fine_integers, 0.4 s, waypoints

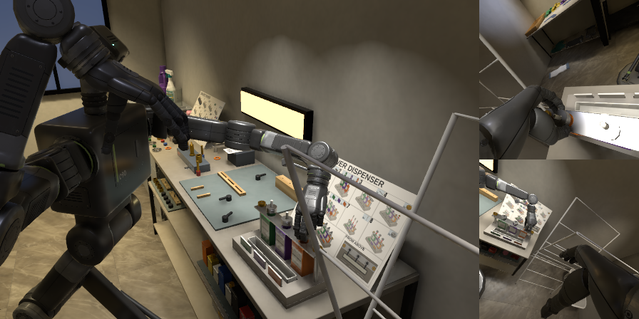R 323 -345 548, 0 0 -100, 89 45 0, 96, tips 15 -12 123, 21 106 124, 4 106 125, -13 107 122, -28 104 102. L 574 28 167, 0 -1 -100, 23 97 -1, 30, tips 17 -23 125, 24 -67 125, 6 -69 125, -10 -43 56, -22 -42 51. Base. Camera 596 -846 736, -21 90 -37, 98 22 -2
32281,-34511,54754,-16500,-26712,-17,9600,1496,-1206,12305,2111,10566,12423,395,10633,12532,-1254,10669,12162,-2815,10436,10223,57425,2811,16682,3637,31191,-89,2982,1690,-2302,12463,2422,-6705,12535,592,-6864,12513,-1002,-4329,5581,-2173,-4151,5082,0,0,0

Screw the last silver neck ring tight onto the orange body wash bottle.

32255,-34448,54772,-16520,-26691,-37,9600,1492,-1200,12307,2112,10562,12425,393,10631,12533,-1256,10666,12164,-2816,10434,10224,57392,2800,16718,3818,31182,11,3809,1556,-1879,12465,2425,-7193,12534,595,-7404,12505,-994,-4291,5570,-2129,-4128,5105,-6,-23,-7
